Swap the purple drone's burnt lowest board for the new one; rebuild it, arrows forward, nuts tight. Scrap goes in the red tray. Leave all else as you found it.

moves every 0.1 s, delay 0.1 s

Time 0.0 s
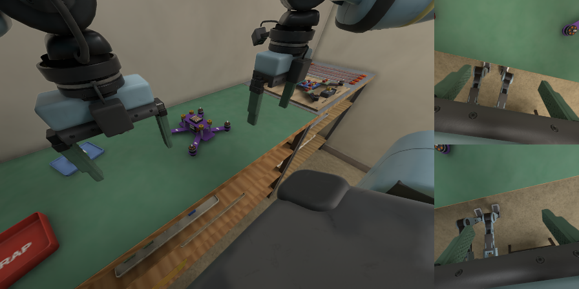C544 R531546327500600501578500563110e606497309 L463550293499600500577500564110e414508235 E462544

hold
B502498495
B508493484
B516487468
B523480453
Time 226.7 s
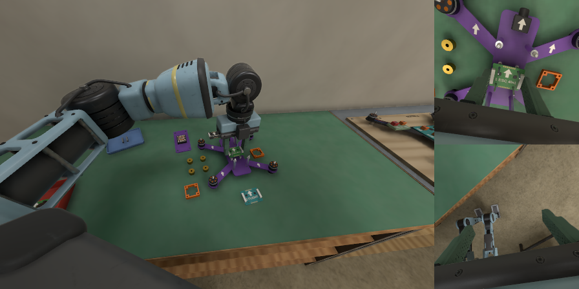C544 R600545257500600501595500468110e625496184 L514586333500600500595500530050e439540317 E519544

L500505500
L500505500
L500505500
L500506500
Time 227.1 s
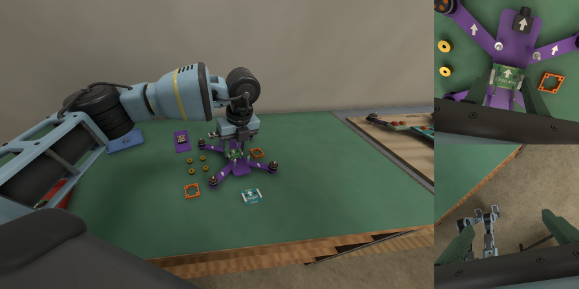C544 R600545257500600501595500468110e625496184 L514588333500600500595500530050e439541317 E519544

L500506500e499499500
L500500500e500500500
hold
hold
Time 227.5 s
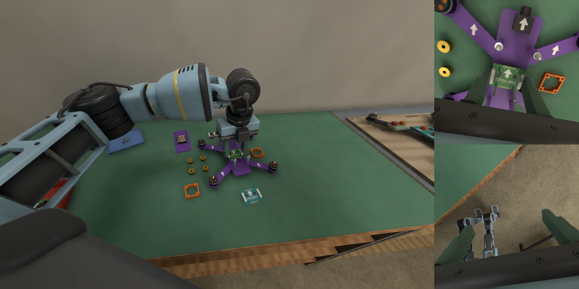C544 R600545257500600501595500468110e625496184 L514588333500600500595500530050e439541317 E519544

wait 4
L500502500
L500504500
L500507500
L500508500
L500500500
hold
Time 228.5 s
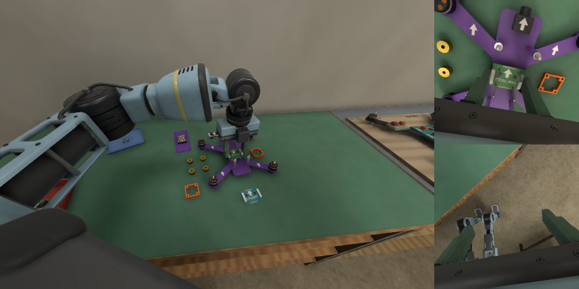C544 R600545257500600501595500468110e625496184 L514588333500600501595499530050e439542318 E519544

hold
hold
hold
hold
L500500500500500500510
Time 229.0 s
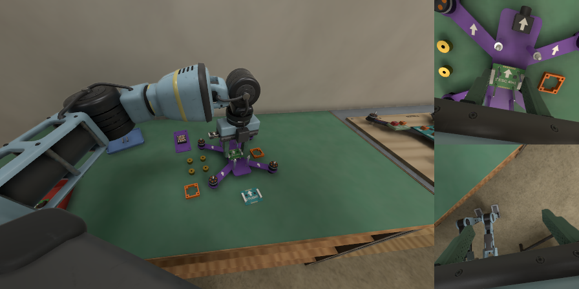C544 R600545257500600501595500468110e625496184 L514588333500600500595500530050e439542317 E519544

hold
hold
hold
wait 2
L500488500
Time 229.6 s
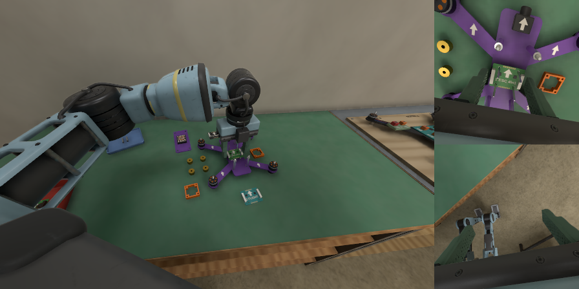C544 R600545257500600501595500468110e625496184 L514588333500600500595500530060e439542317 E519544

L500475500
L502468501500495500500
L504469501500487500500
L512478503500471501500
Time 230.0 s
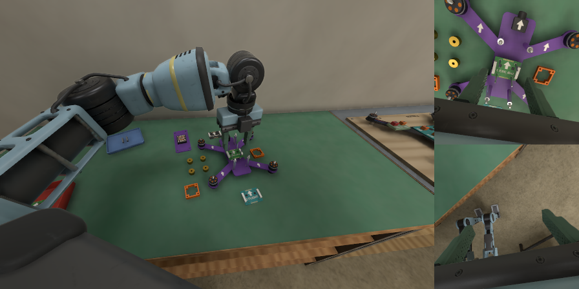C544 R600545257500600501595500468110e625496184 L515576333500600500592500539060e441535317 E519544

L519489505499457501500
L524496506499451500500
L525498507500449500500
L525501507500449501500
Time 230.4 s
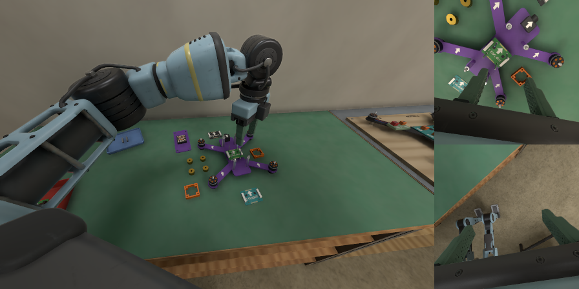C544 R600545257500600501595500468110e625496184 L524573336500600500546500589060e451533315 E519544

L525503507500450501500
L522508506501452500500
L518514504501457500500
L510525503500474500500
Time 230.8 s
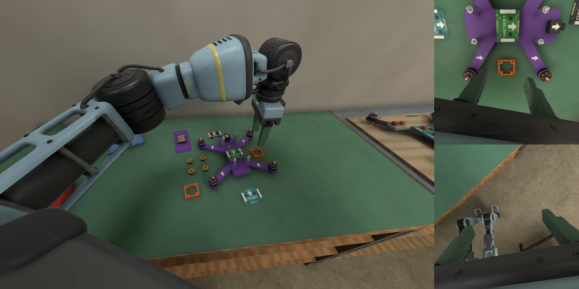C544 R600545257500600501595500468110e625496184 L533576339500600500478500597060e462533313 E519544

L503532501500490500500
L500530500
L500523500
L500512500
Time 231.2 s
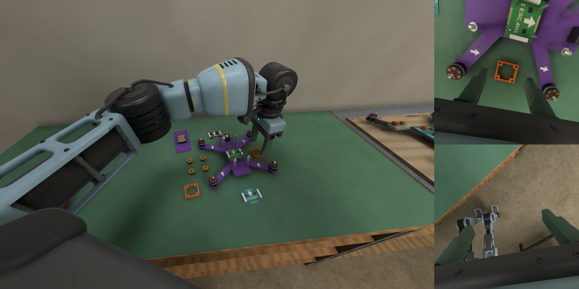C544 R600545257500600501595500468110e625496184 L534588339500600500469500595060e462540313 E519544

hold
L500500500
hold
L500501500500500500493
L500505500
L500510500
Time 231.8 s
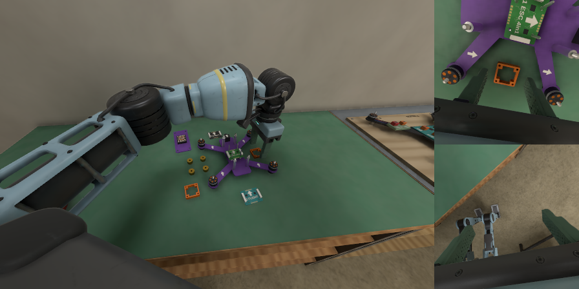C544 R600545257500600501595500468110e625496184 L534590339500600500469500595053e462541314 E519544

L500511500500501500500
L500509500
L500505500500500500500
hold
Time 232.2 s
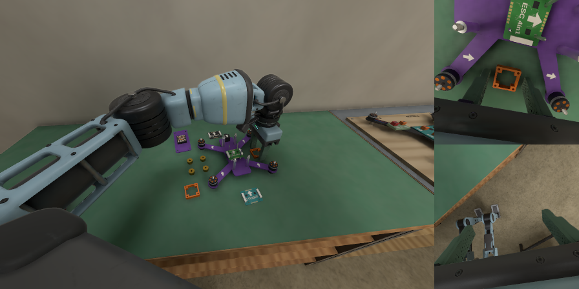C544 R600545257500600501595500468110e625496184 L534594339500600500470500595053e462543314 E519544

hold
L500500500500500500482
hold
hold
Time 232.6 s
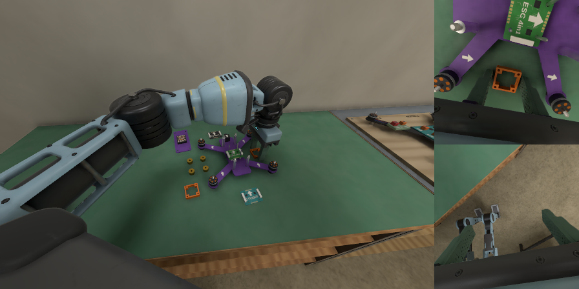C544 R600545257500600501595500468110e625496184 L534594339500600500470500595037e462543314 E519544

hold
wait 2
L500488500
L500474500
L500461500
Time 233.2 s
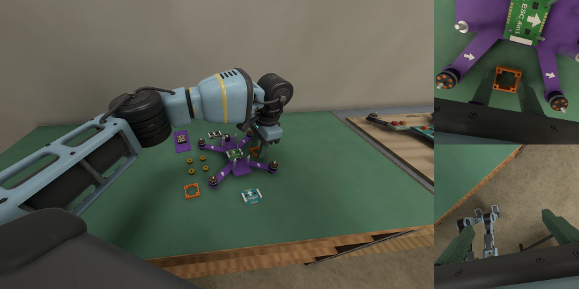C544 R600545257500600501595500468110e625496184 L534589339500600500470500595037e462540313 E519544

L497458499
L484465495
L469477492
L460490491500500500500e455493509
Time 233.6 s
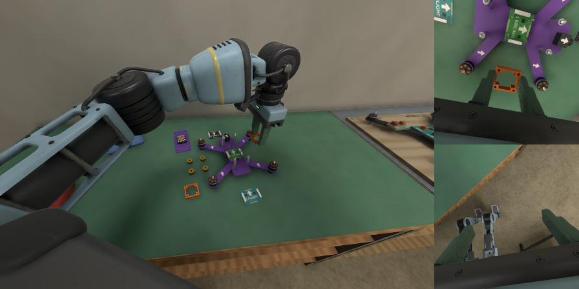C544 R600545257500600501595500468110e625496184 L528574337500600500470500595037e455533315 E519544

L460499490e455498507
L469506492
L481510495
L491508498
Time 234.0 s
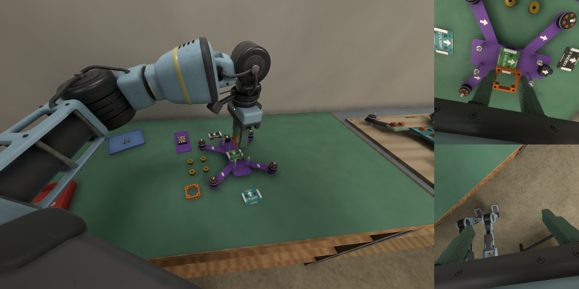C544 R600546257500600501595500468110e626497184 L515577334500600500470500595037e441535317 E519544

hold
L500500500
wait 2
L500503499500501500500
L500505499
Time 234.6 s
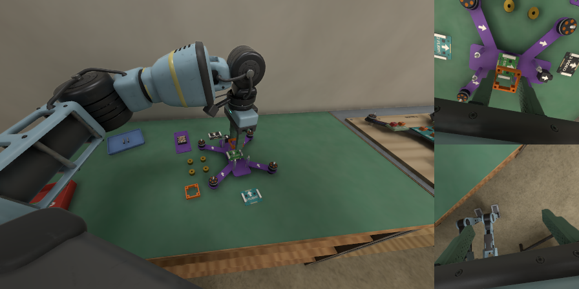C544 R600546257500600501595500468110e625497184 L514577333500600500470500595037e440535317 E519544

L500506500
L500505500
L500506500
L500506500
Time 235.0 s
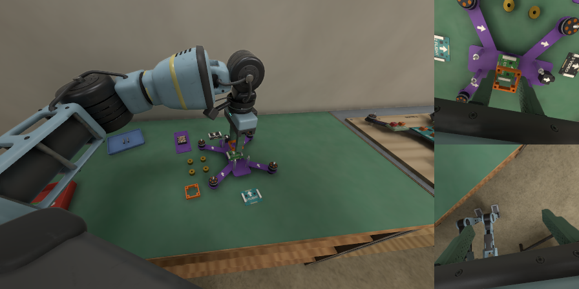C544 R600546257500600501595500468110e625497184 L514580333500600500471500596037e440537317 E519544

L500506500
L500505500
L500505500
L500505500
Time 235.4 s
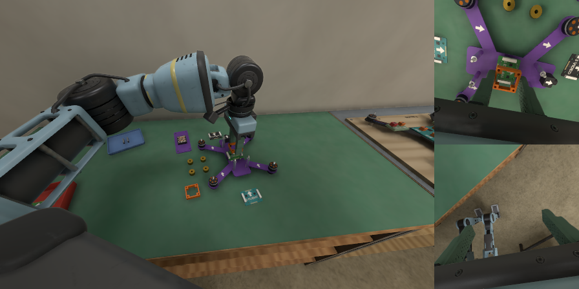C544 R600546257500600501595500468110e625497184 L514582333500600500471500596037e439538317 E519544

L500506500
L500506500
L500506499
L500506499
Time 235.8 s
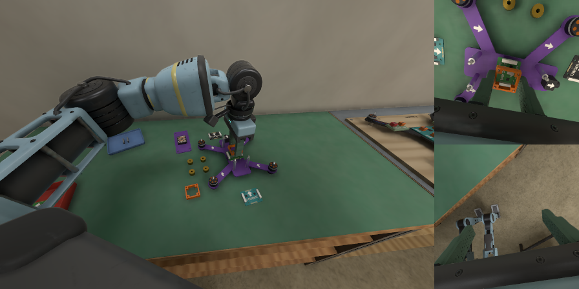C544 R600546257500600501595500468110e625497184 L514585333500600500471500596037e439539317 E519544

L500506500
L500506500
L500505500
L500505500
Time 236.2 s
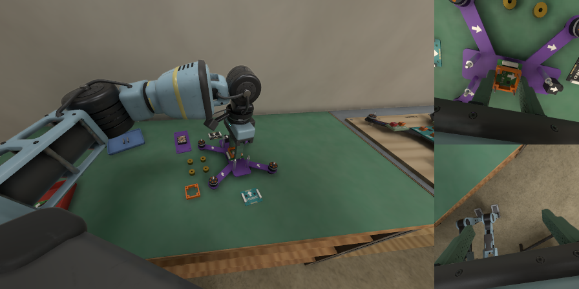C544 R600546257500600501595500468110e625497184 L514587333500600500471500596037e439540317 E519544

L500506500
L500506500
L500506500
L500506500
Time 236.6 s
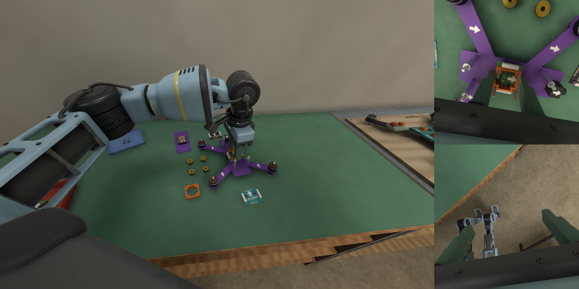C544 R600546257500600501595500468110e625497184 L514589333500600500471500596037e439541318 E519544

L500500500
hold
hold
hold
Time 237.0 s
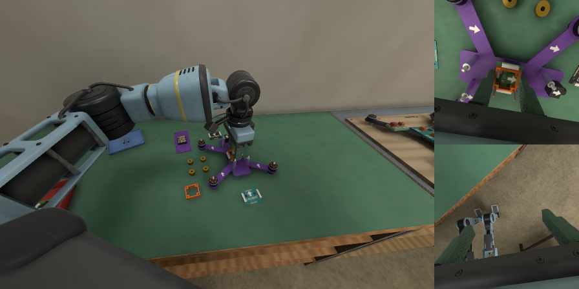C544 R600546257500600501595500468110e625497184 L514589333500600500471500596037e439541317 E519544

hold
hold
L500500500500500500510
hold
hold
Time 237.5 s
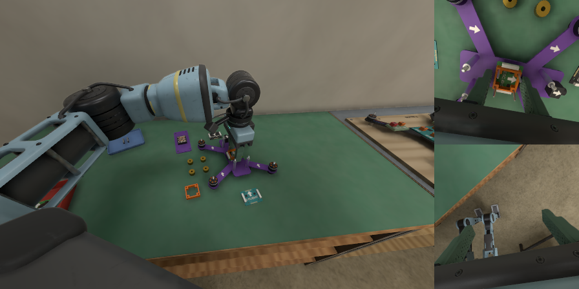C544 R600546257500600501595500468110e625497184 L514589333500600500471500596047e439541317 E519544

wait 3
L500488500500500500518
L500475500500501500500
L501467497500507500500
L503466490500516500500
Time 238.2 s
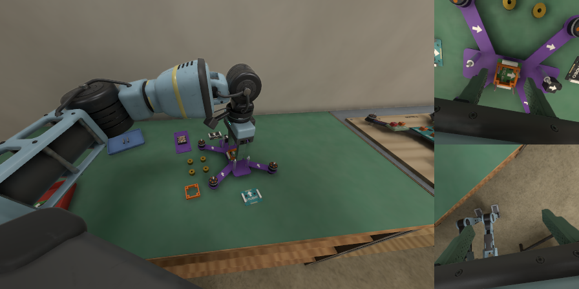C544 R600546257500600501595500468110e625497184 L514582333500600500472500596065e439537317 E519544

L506476478500530500500
L509489467500542500500
L510497462500548500500
L510499461500549500500
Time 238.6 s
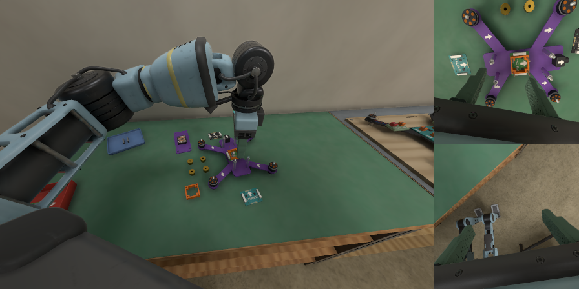C544 R600546257500600501595500468110e625497184 L517574322500600500521500598065e442534317 E519544

L510500461500549500500
L510502462500548500500e511493498
L510507464499547500500e510491498
L508514469499543500500e512499498
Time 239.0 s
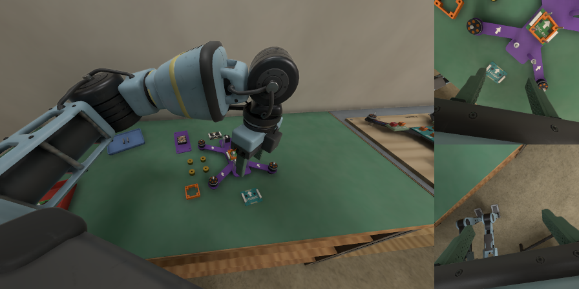C544 R600546257500600501595500468110e625497184 L522574306500600501581500558065e448532316 E519544

L505527481500527500500
L502534494500509499500
L499533500
L500522501
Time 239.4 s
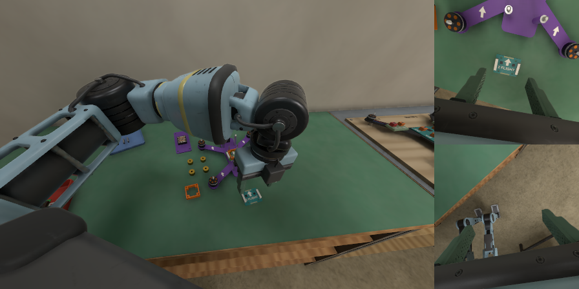C544 R600546257500600501595500468110e625497184 L524587299500600500596500529065e449539317 E519544

L500512500
L500504500500500500500
L500500500
hold
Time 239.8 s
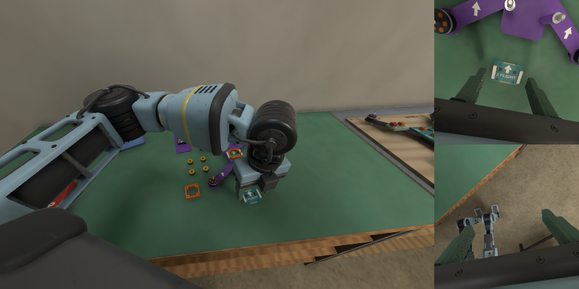C544 R600546257500600501595500468110e625497184 L524591299500600500596500529065e449541317 E519544

L500500500
L500505500
L500511501
L500511501
L500508501
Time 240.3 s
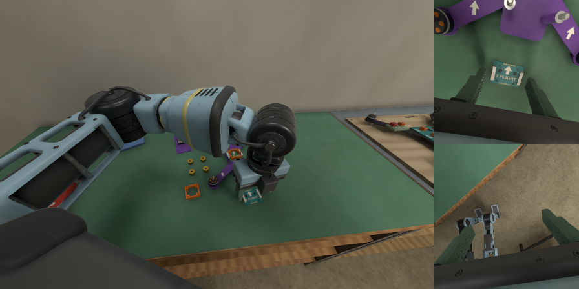C544 R600546257500600501595500468110e625497184 L524594299500600500596500529065e449543317 E519544

L500504500
hold
hold
hold
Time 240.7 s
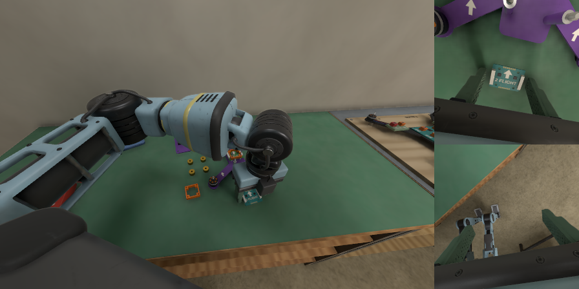C544 R600546257500600501595500468110e625497184 L524595299500600500596500529065e449543317 E519544

L500500500500500500483
hold
hold
hold
hold
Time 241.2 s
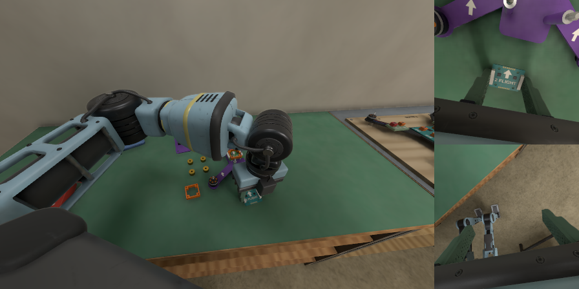C544 R600546257500600501595500468110e625497184 L524595299500600500596500529050e449543317 E519544

hold
L500487500
L500473500
L501460500
L499456503
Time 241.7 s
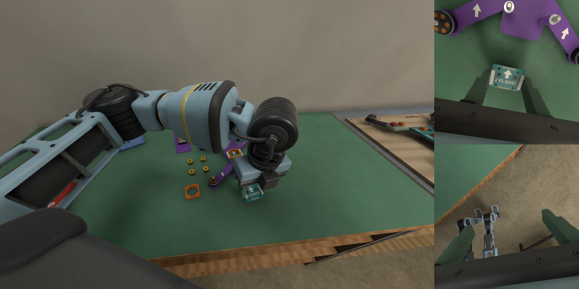C544 R600546257500600501595500468110e625497184 L524585299500600500596500529050e449538316 E519544

L495465519
L490480537
L487492547
L486498550
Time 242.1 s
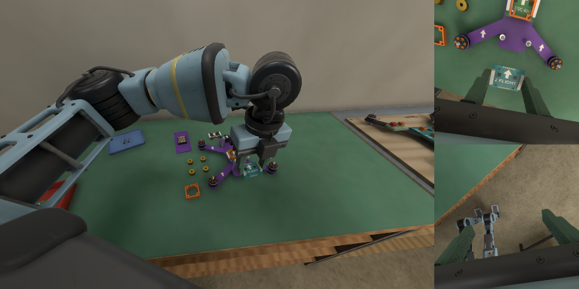C544 R600546257500600501595500468110e625497184 L520574312500600500596500529050e444534317 E519544

L487501548
L488503544e491500501
L491507533501499500500e492499500
L494509521e495502500
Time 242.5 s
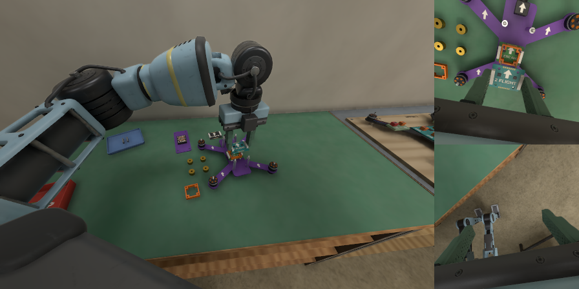C544 R600546257500600501595500468110e625497184 L514576330500600500595500530050e440534317 E519544

Re500500500 L498506510e498503500
hold
hold
hold
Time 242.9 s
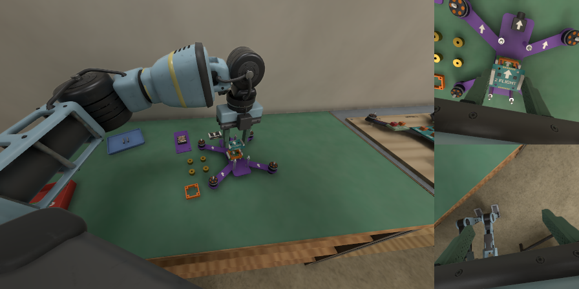C544 R600546257500600501595500468110e625497184 L514577333500600500595500530050e439535317 E519544

hold
hold
L500502500
L500503501
L500505501500501500500
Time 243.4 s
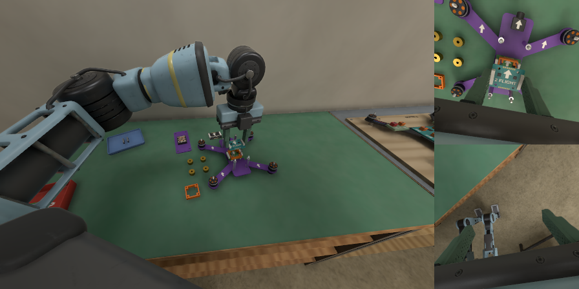C544 R600546257500600501595500468110e625497184 L514578333500600500595500530050e440535317 E519544

L500505501
L500506500
L500505500
L500505500
